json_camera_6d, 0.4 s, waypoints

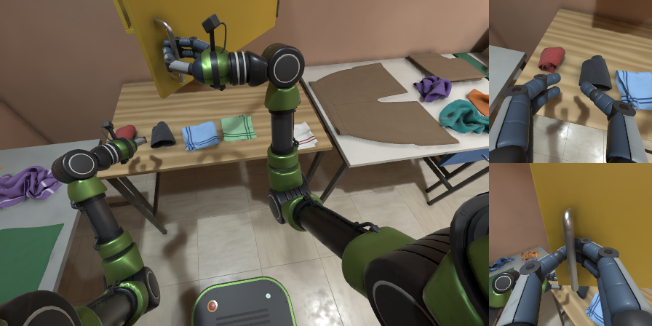R -157 -236 443, -86 -42 30, 52 -70 50, 0, tips 0 -4 143, 12 4 146, -12 5 146. L -392 -75 720, -25 -30 92, 95 -25 18, 30, tips 0 24 145, 12 -23 146, -12 -23 147. Base. Head -9 54. Camera 1455, 0 -58 -82
{"right": {"position": [-0.157, -0.236, 0.443], "rotation": [0.000, -0.579, -0.815, 0.515, -0.699, 0.496], "gripper": 0.000, "thumb": [0.000, -0.004, 0.143], "index": [0.012, 0.004, 0.146], "middle": [-0.012, 0.005, 0.146]}, "left": {"position": [-0.392, -0.075, 0.720], "rotation": [-0.174, -0.921, -0.348, 0.952, -0.248, 0.179], "gripper": 0.030, "thumb": [0.000, 0.024, 0.145], "index": [0.012, -0.023, 0.146], "middle": [-0.012, -0.023, 0.147]}, "base": [0.000, 0.000, 0.000], "head": [-0.152, 0.951]}

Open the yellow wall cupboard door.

{"right": {"position": [-0.126, -0.220, 0.432], "rotation": [-0.001, -0.580, -0.815, 0.461, -0.723, 0.514], "gripper": 0.000, "thumb": [0.000, -0.005, 0.144], "index": [0.012, 0.005, 0.147], "middle": [-0.012, 0.004, 0.146]}, "left": {"position": [-0.392, -0.075, 0.720], "rotation": [-0.174, -0.921, -0.348, 0.952, -0.248, 0.180], "gripper": 0.030, "thumb": [0.000, 0.024, 0.145], "index": [0.012, -0.023, 0.146], "middle": [-0.012, -0.023, 0.146]}, "base": [0.000, 0.000, 0.000], "head": [-0.152, 0.949]}
